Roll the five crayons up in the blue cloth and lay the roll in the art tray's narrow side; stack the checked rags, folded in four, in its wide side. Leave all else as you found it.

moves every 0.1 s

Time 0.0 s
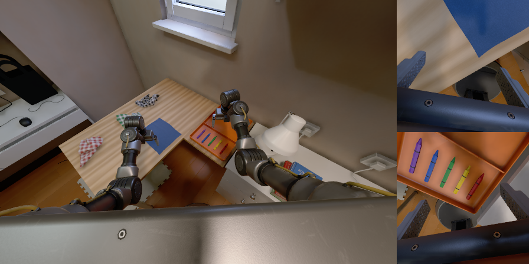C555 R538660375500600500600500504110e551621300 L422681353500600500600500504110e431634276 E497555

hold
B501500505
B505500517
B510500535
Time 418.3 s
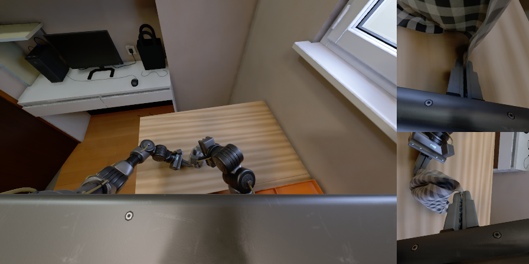C558 R500639318457573553466433566002e550640230 L488706318576564488484500401002e415632278 E500558

Le487493509
Le484490512
L500500500e486490512
Le487490512
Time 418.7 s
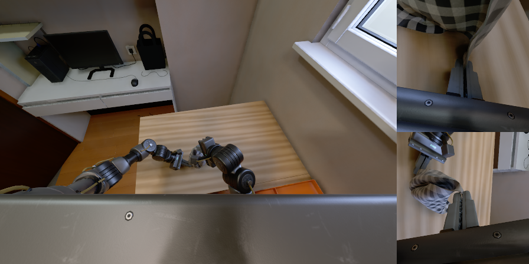C558 R500639318457573553466433566002e550640230 L488706318576564488484500401002e410628282 E500558

Le488489513
Le489488513
Le490488514
Le491488514
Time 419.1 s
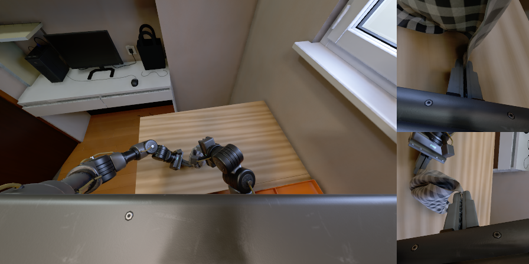C558 R500639318457573553466433566002e550640230 L488706318576564488484500401002e406624287 E500558

R502499502501501500500 L499496501502498501500
R505498504 L498490502504495501500
R509496507501502499500 L496480502506492501500e473498483
R512495508501503499500 L495472503508490501500
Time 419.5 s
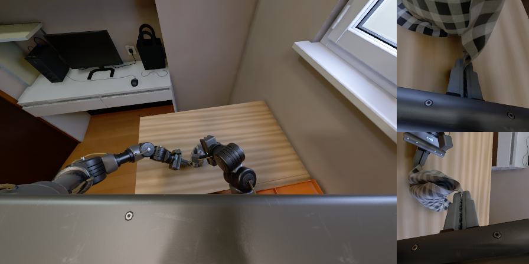C558 R503638320459573555467432566002e550641230 L487701319575566498492506401002e398622285 E500558

R516494511502504499500 L493466504508489502500
R516495512502504499500 L494466504508489502500
R517495513502504499500 L494467505508489502500
R517496512502503499500 L495471505507490503500
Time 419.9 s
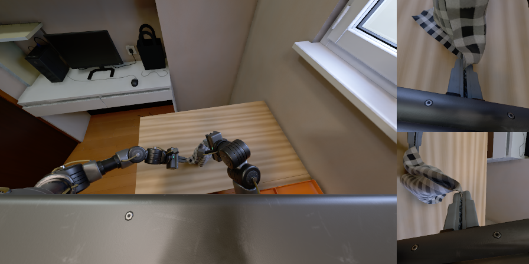C558 R509636325463572558469431565002e552641233 L485687320572568517507517402002e386620277 E500558

R516495511502503499500 L494472505506491503500
R515495511503503499500e500501504 L494472505506491504500
R515496511502503499500 L493472505506491504500
R516497511502504499500 L494472506506491504500
